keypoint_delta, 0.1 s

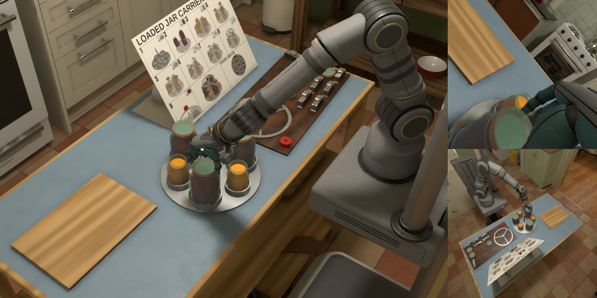R -46 893 885, 0 100 1, -87 -1 49, 40, tips 12 2 105, 12 73 105, 5 37 53. Base. Camera 1816, 0 69 73, 100 0 0

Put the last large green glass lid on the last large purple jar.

R504475506503499498496499504t500498500i500503500m500500501
